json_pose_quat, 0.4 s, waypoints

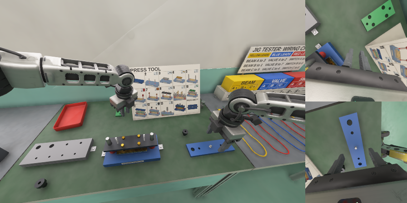R 341 -297 74, 0 0 -100, -100 -3 0, 74. L 506 87 115, 15 15 -98, 71 -71 0, 19. Base. Camera 125 -9 477, 78 -8 -62, -10 -99 0
{"right": {"position": [0.341, -0.297, 0.074], "rotation": [0.000, -0.719, 0.695, 0.000], "gripper": 0.074}, "left": {"position": [0.506, 0.087, 0.115], "rotation": [0.041, -0.919, -0.380, -0.100], "gripper": 0.019}, "base": [0.000, 0.000, 0.000]}

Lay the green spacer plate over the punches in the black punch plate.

{"left": {"position": [0.615, 0.130, 0.101], "rotation": [0.018, -0.976, -0.109, -0.189]}}
